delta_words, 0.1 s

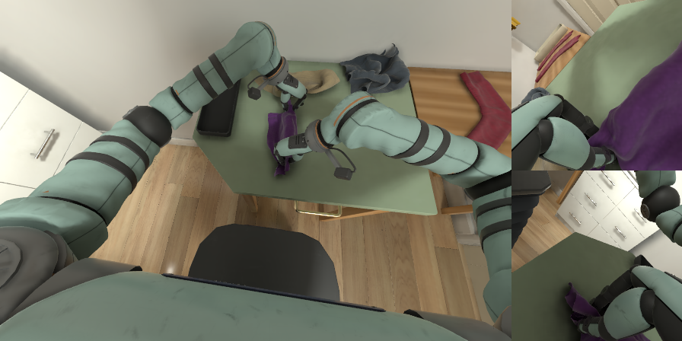R 62 421 174, 0 100 -1, -99 0 16, 0, tips 12 30 105, 17 42 105, 3 42 107. L 88 422 339, 1 100 0, -100 1 10, 0, tips 12 -29 106, 18 -41 105, 4 -40 105. Base. Camera 1203, -4 94 33, 100 4 0

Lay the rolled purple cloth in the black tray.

R up 5t501517494i499490496m501494497 L up 5 near 1t501489497i499506498m500503499 B500500500
